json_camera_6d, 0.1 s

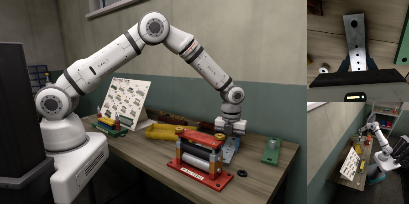R 306 185 768, 5 97 25, 84 10 -53, 47. Base. Camera 402, -5 -97 -25
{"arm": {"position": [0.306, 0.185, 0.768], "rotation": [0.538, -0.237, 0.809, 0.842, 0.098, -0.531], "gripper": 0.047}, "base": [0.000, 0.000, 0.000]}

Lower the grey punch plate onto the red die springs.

{"arm": {"position": [0.303, 0.160, 0.763], "rotation": [0.537, -0.237, 0.809, 0.842, 0.099, -0.530], "gripper": 0.037}, "base": [0.000, 0.000, 0.000]}
